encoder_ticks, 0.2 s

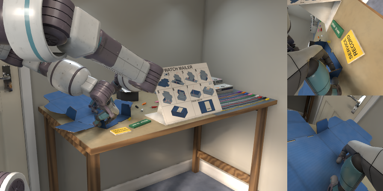R joints 69 31 -66 62 99 -65 -72, 770 -139 2, 0 2 -100, 3 100 2, 25, tips 24 26 133, 25 90 135, 8 54 93. L joints 86 -1 -112 94 28 -93 66, 568 -190 20, 23 54 -81, -87 48 7, 11, tips 24 -34 133, 26 -77 135, 8 -54 93. Torso joints 540. Base. Camera -805 -580 557, 96 13 -26, 14 -99 1
2839,2400,1296,2751,3177,1307,1226,25,24,26,133,25,90,135,8,54,93,3024,2038,776,3119,2366,995,2798,11,24,-34,133,26,-77,135,8,-54,93,540,0,0,2048

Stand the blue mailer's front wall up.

2833,2395,1288,2737,3165,1314,1218,35,25,20,135,23,97,142,8,54,93,3028,2038,778,3116,2367,997,2794,5,24,-38,133,27,-72,135,8,-54,93,537,0,0,2048
